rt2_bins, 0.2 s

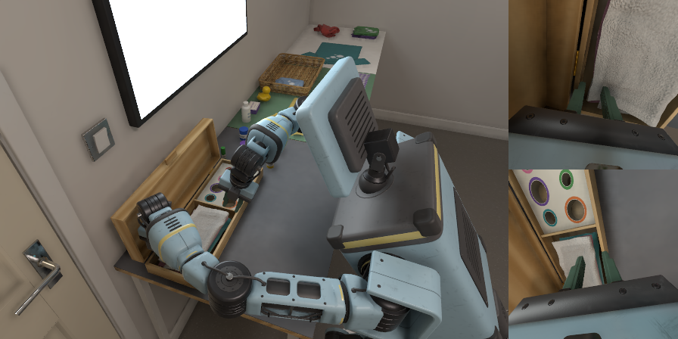R 555 23 117, 29 1 -96, -96 0 -29, 32. L 701 220 43, 8 -1 -100, -100 -1 -8, 29. Base. Camera 205 697 899, 28 -71 -64, -93 -36 -2

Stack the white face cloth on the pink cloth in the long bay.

0 128 128 128 128 128 128 181 127 128 126 128 128 128 187 128 128 128
